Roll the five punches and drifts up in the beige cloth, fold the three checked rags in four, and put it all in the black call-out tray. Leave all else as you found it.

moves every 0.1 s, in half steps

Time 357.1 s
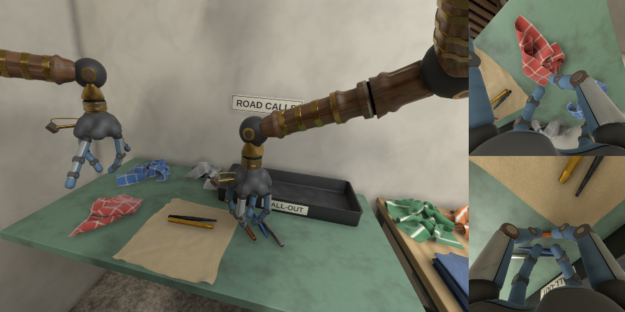C522 R514616401500600500539500592031t500475679i525500679m500525679r474500679e592498349 L400585415500600500400500508018t500519679i646500658m500481679r357500660e312500360

R500526498500500500500
R502520496e490508505
R502514496
R502506498
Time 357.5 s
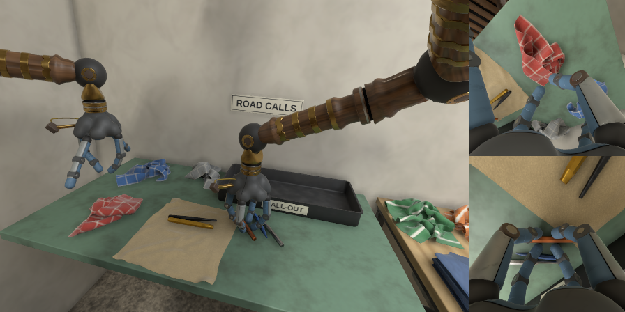C522 R514620401500600500539500592031t500475679i525500679m500525679r474500679e590500349 L400585415500600500400500508018t500519679i646500658m500481679r357500660e312500360

hold
hold
R500500498
R500502498
hold
R500504496
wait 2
Rt500504500i496500500m500495500r505500500
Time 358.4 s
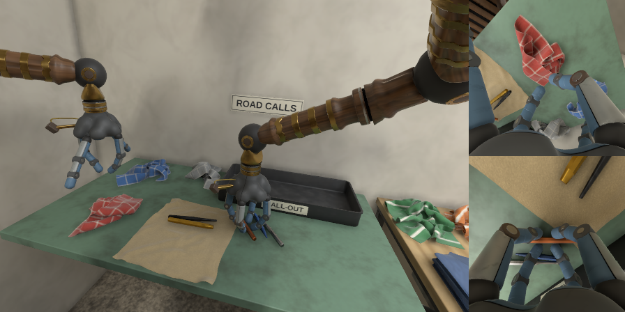C522 R514620401501600500539500592030t500475679i525500679m500525679r474500679e590500350 L400585415500600500400500508018t500519679i646500658m500481679r357500660e312500360

hold
Rt500504500i496500500r505500500
Rt500505500i495500500m500495500r505500500
Rt500499500i498500500m501500500r501500500
